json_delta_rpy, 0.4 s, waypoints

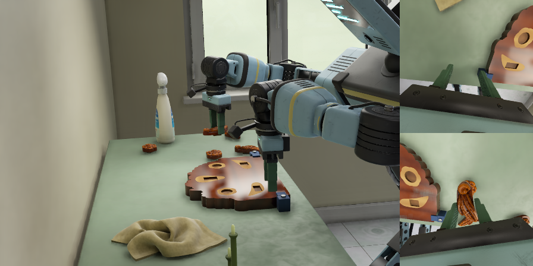R 401 -558 103, 0 0 -100, 11 -99 0, 38. L 492 -37 108, -1 -1 -100, -37 -93 1, 60. Base. Camera 1078 1024 568, -35 -90 -27, -93 37 -5

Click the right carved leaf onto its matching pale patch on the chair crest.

{"right": {"position": {"x": -4.1, "y": 70.7, "z": 1.1}, "rotation": {"roll": 0.5, "pitch": 0.0, "yaw": 33.2}, "grip": 0.25}, "left": {"position": {"x": 0.1, "y": 0.0, "z": 0.0}, "rotation": {"roll": 0.2, "pitch": 0.0, "yaw": 0.3}}, "base": {"forward": -0.2, "left": 0.0, "turn_left": 0.0}}
